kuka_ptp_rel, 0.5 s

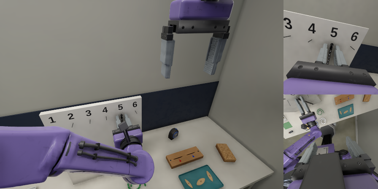R joints 168 22 50 69 83 159 146, 387 -174 620, 0 0 -100, 0 -100 0, 94. L joints 143 -11 48 110 19 98 110, 557 -23 364, 99 12 0, 12 -99 0, 24. Torso joints 752. Camera 139 -19 714, 85 -17 -50, -20 -98 0

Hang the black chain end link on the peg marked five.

L: PTP_REL {A1 4.50, A2 -1.50, A3 5.25, A4 6.61, A5 2.49, A6 6.56, A7 -0.52}
